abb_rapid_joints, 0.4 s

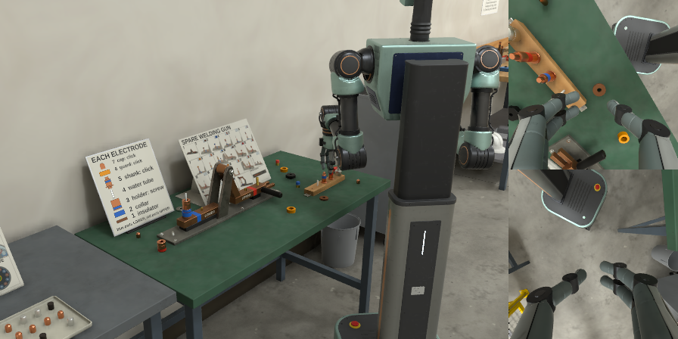R joints -21 -3 130 -3 -110 -32, 292 -231 147, -1 0 -100, 87 50 0, 19, tips 0 -18 146, 12 18 147, -12 17 147. L joints -9 -6 118 -6 -109 2, 355 218 134, -1 0 -100, -100 -9 1, 39, tips 0 28 145, 12 -27 146, -12 -28 146. Torso joints 825. Base. Camera -1715 690 940, 93 -7 -36, -8 -100 -1
T_ROB_R: MoveAbsJ [-20.6,-2.9,130.3,-2.8,-109.9,-32.0], vmax, fine, tool0;
T_ROB_R: g_MoveTo 18.5;
T_ROB_R: Set_thumb [0.0,-18.2,145.8];
T_ROB_R: Set_index [11.5,17.6,146.9];
T_ROB_R: Set_middle [-11.5,17.4,146.6];
T_ROB_L: MoveAbsJ [-9.3,-5.6,118.2,-5.7,-109.1,2.5], vmax, fine, tool0;
T_ROB_L: g_MoveTo 38.9;
T_ROB_L: Set_thumb [0.0,28.4,145.4];
T_ROB_L: Set_index [11.5,-27.4,146.4];
T_ROB_L: Set_middle [-11.5,-27.8,146.4];
Set_torso [825.2];
Set_base [0.0,0.0,0.0];

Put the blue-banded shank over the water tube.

T_ROB_R: MoveAbsJ [-20.5,-2.8,130.2,-2.7,-109.9,-32.0], vmax, fine, tool0;
T_ROB_R: g_MoveTo 18.3;
T_ROB_R: Set_thumb [0.0,-18.3,145.8];
T_ROB_R: Set_index [11.5,18.3,146.9];
T_ROB_R: Set_middle [-11.5,17.5,146.5];
T_ROB_L: MoveAbsJ [4.2,-7.0,100.4,-7.0,-104.3,11.6], vmax, fine, tool0;
T_ROB_L: g_MoveTo 28.1;
T_ROB_L: Set_thumb [0.0,19.5,143.2];
T_ROB_L: Set_index [11.5,-20.9,145.3];
T_ROB_L: Set_middle [-11.5,-21.3,145.3];
Set_base [0.0,0.1,0.0];
